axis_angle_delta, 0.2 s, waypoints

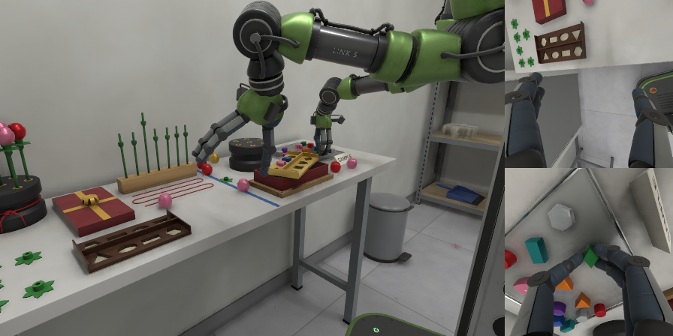R 450 -314 24, -3 3 -100, -69 73 4, 14, tips 0 -16 145, 12 15 146, -12 14 147. L 390 351 161, 38 23 -90, -41 -83 -38, 126, tips 0 75 145, 12 -74 147, -12 -74 147. Base. Camera 63 819 334, 50 -81 -31, -85 -52 -1

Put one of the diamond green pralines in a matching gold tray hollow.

right position: 0.0 0.1 1.6; gripper: 0.0; thumb: 0.0 0.5 -0.2; index: 0.0 -0.4 -0.1; middle: 0.0 -0.4 -0.2
left rotation: -1.00 0.00 -0.03 0.1
base: 0.0 0.0 0.0
